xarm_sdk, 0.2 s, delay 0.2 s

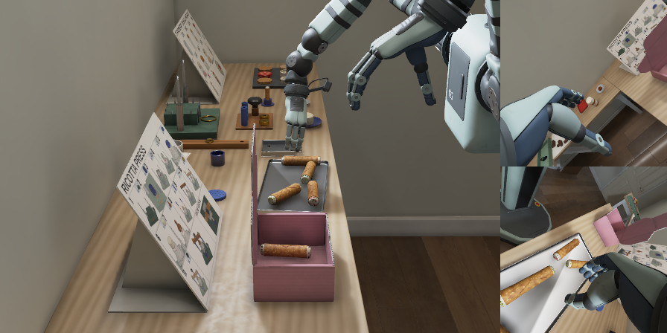R 434 -380 969, 13 -16 -98, -1 99 -17, 43, tips 12 12 105, 17 67 105, 3 68 105, -11 68 103. L 334 465 1349, 0 0 -100, -100 0 0, 81, tips 13 10 103, 18 -89 104, 3 -89 105, -11 -90 102. Base. Camera 491 1387 1638, 3 -92 -39, -100 -3 -2
right.set_servo_cartesian([434.4, -379.5, 969.4, -170.3, 7.5, -178.4])
right.set_gripper_position(457)
right.move_thumb(12.1, 11.6, 104.9)
right.move_index(17.2, 67.1, 105.4)
right.move_middle(3.2, 67.9, 105.0)
right.move_ring(-10.5, 68.2, 102.5)
left.set_servo_cartesian([334.4, 465.4, 1348.8, 179.9, 0.0, -90.0])
left.set_gripper_position(850)
left.move_thumb(12.6, 10.3, 103.3)
left.move_index(17.7, -89.0, 104.3)
left.move_middle(3.4, -89.5, 105.3)
left.move_ring(-10.5, -90.1, 102.1)
base.move(0.0, 0.0, 0.0)

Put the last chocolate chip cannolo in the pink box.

right.set_servo_cartesian([420.4, -473.7, 947.9, -170.6, 7.4, -178.4])
right.set_gripper_position(460)
right.move_thumb(12.2, 11.3, 104.9)
right.move_index(17.2, 67.3, 105.4)
right.move_middle(3.2, 68.0, 104.9)
right.move_ring(-10.5, 68.4, 102.5)
left.set_servo_cartesian([334.5, 465.3, 1348.7, 179.9, -0.1, -90.0])
base.move(0.0, 0.2, 0.0)
